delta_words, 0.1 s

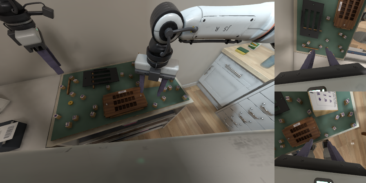R 59 341 230, -1 100 0, 97 1 -24, 65. L -364 288 325, -7 100 -1, 59 4 -81, 47. Base. Head -5 56. Camera 512, 0 83 56, 100 0 0

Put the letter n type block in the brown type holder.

R right 37 down 41 away 1 tipnear 1 cw 9 tipright 1 close 36 L left 15 up 1 away 20 tipaway 2 ccw 25 tipleft 3 close 17 B500500500
